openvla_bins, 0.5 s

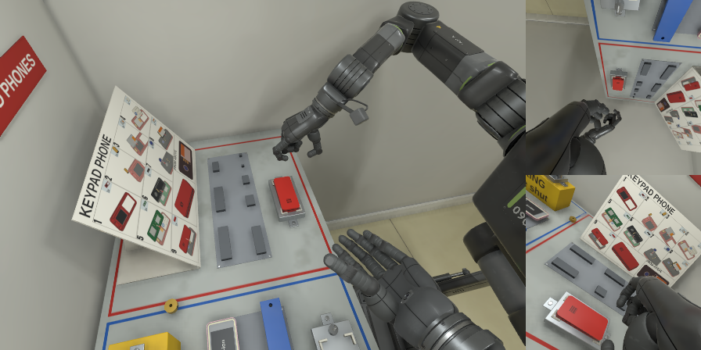R 87 -40 676, 3 69 72, -98 16 -11, 31, tips 16 15 108, 16 79 108, 6 44 74, -10 40 66, -21 39 59. L 97 103 367, -72 -60 34, -33 -13 -93, 96, tips 15 25 116, 21 -117 117, 4 -119 118, -13 -119 114, -27 -113 96. Base. Camera 1470, -3 -67 -74

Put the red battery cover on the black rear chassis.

done
